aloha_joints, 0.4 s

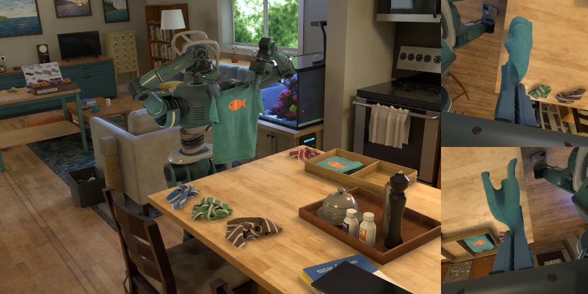R joints 132 42 -86 99 137 -94 -21, 348 -102 410, 1 37 -93, -100 0 -1, 3. L joints 124 44 -76 100 132 -99 -19, 353 121 406, 1 -37 -93, 100 0 1, 3. Torso joints 457. Base. Camera 1931 -1220 843, -77 55 -33, 59 80 -5
[2.160, 0.762, -1.320, 1.740, 2.307, -1.733, -0.329, 0.03, 2.312, 0.733, -1.502, 1.736, 2.392, -1.637, -0.363, 0.03, 0.457, 0.000, 0.000, 0.000]

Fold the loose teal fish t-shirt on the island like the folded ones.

[2.160, 0.762, -1.320, 1.739, 2.307, -1.735, -0.330, 0.03, 2.312, 0.732, -1.502, 1.735, 2.391, -1.639, -0.364, 0.03, 0.457, 0.000, 0.000, 0.000]
